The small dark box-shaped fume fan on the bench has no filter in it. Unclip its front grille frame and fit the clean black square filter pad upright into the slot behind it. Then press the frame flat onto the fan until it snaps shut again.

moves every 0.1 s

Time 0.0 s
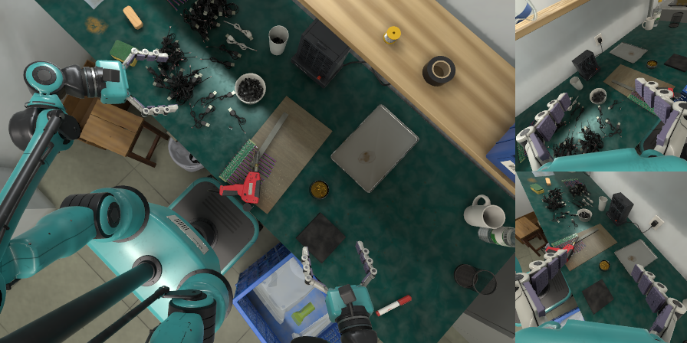C584 R543678225493562578600499509116e453594181 L447673325585549519519506402116e397598219

R499499499 L499499499
R499500499 L499501499
R499505499e500507500 L499506499e500507500
R499513500e500515500 L499513499e500514500
R499521500e500522500 L499521500e500522500
R499528500e503526500 L499528500e500525503
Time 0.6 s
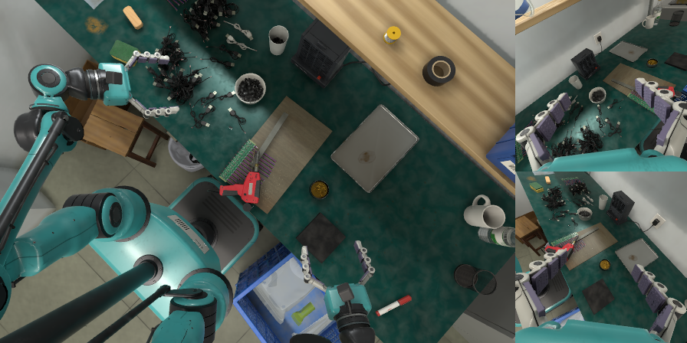C584 R543682225493563578600500509116e453598181 L447677325585549519519506402116e397601219

R499531499e504527500 L499531500e500526505
R499530499e503528500 L499530499e500527503
R499528499e501528500 L499528499e500528501
R499526499e500528500 L499526499e500528500
R499526499e500528500 L499526499e500528500
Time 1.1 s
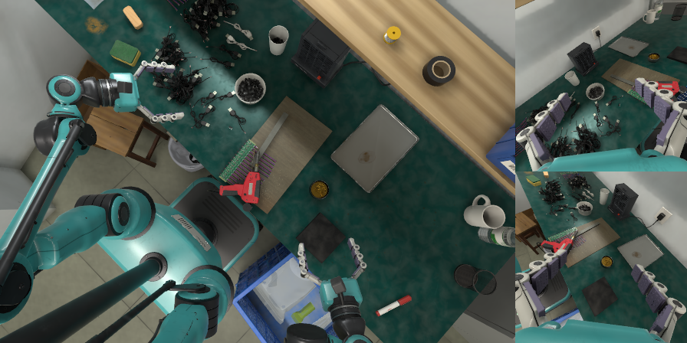C584 R543694225493562578600500509116e454609181 L447690325585549519519506402116e397612220

R499526500e500528500 L499526500e500528500
R499527500e501528500 L499528500e500528501
R499526500e500528500 L499527500e500528500
R499526499e500528500 L499526499e500528499
R499526499e500528500 L499526499e500528499
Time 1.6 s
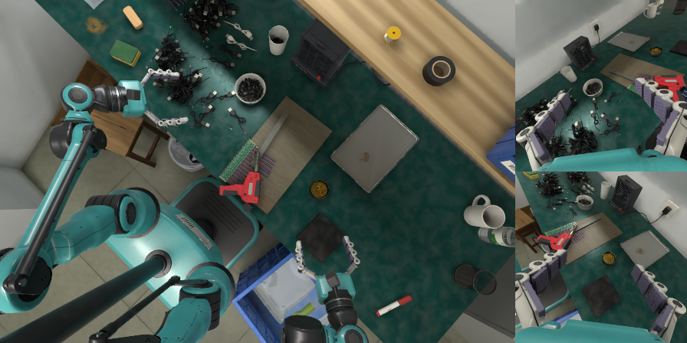C584 R543705225493562578600500509116e454620181 L447701325585549519519506402116e397623221

R499526499e500528500 L499526499e500528499
R499523499e498528500 L499523499e500529497
R499517500e496525500 L499517500e500526495
hold
hold
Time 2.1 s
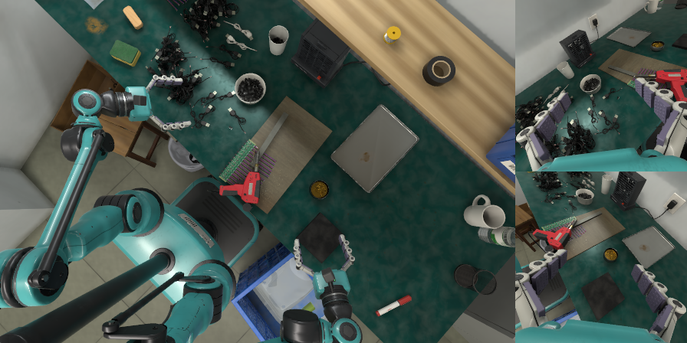C584 R543714225493563578600500509116e453631181 L447710325585549519519506402116e397634219

hold
hold
L503500501504503502494
L507500503509507504480
L514500506517512508500
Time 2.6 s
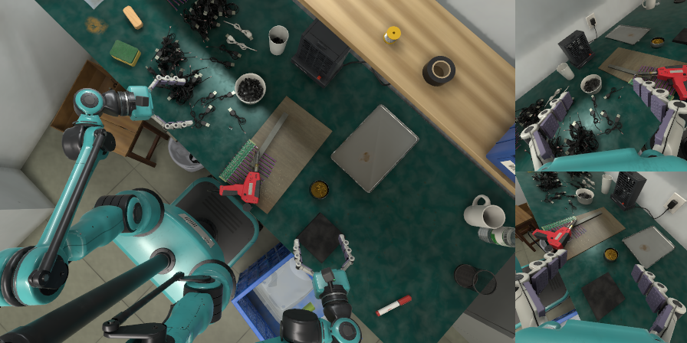C584 R543714225493562578600500509116e453631181 L448710326585550519516510402111e396634220

L519500509523517511469
L524501512528521514500
L527501513531524516484
L529501514533525517500
L529501514534526517492
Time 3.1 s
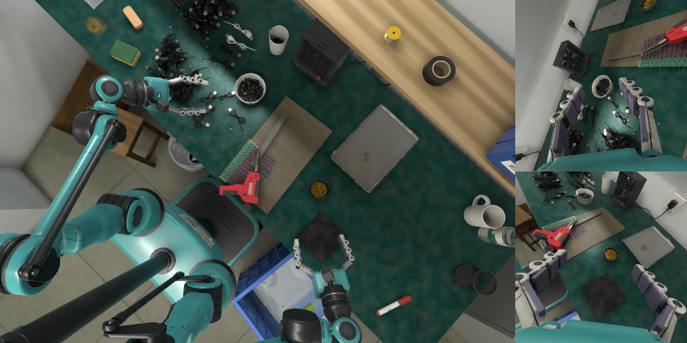C584 R543714225493563578600500509116e453631181 L459711331578560516479549415066e393633225

L529500514534527516500
L529501514534528516500
L529500514533529516500
L528501514532529516500
L528501514532529516500
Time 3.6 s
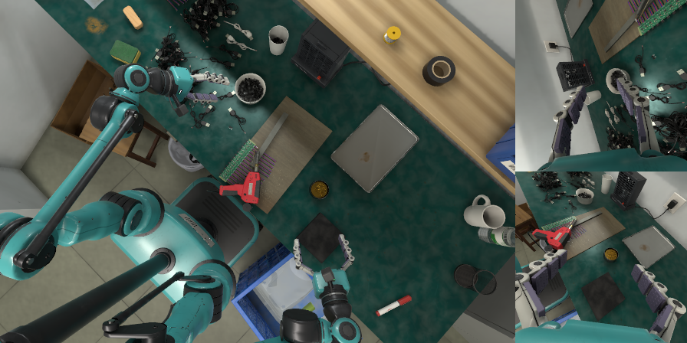C584 R543714225493563578600500509116e453631181 L470712336571569516443569455062e392632233

L528501514532530515500
L528500514531531515500
L528500514530531515500
L528500514530532515500
L528500514530532515500
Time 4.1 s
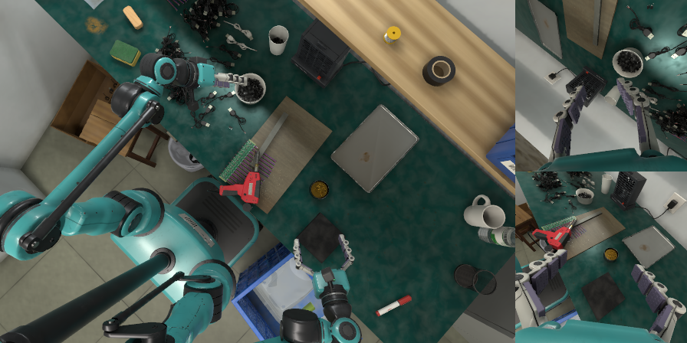C584 R543714225493563578600500509116e453631181 L483713343562576519422559521062e395631242

L528500513529532515500
L528500513529532516500
L527501513528533516500
L527501514528533516500
L527500514528534516500
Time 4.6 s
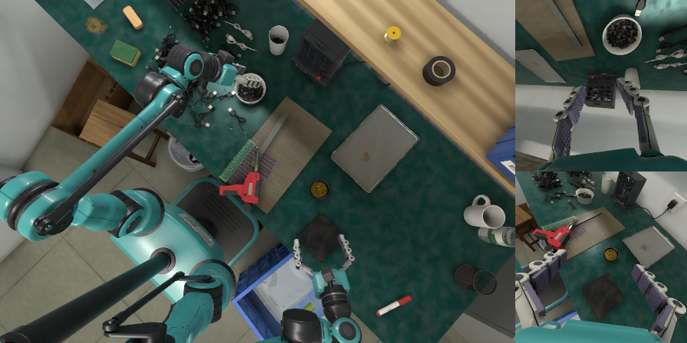C584 R543714225493563578600500509116e453631181 L495714348555580523435523573062e400631250

L527500514527534516500
L527500513527534516500
L527500513526534516500
L527500514526534516500
L527500514526534516500
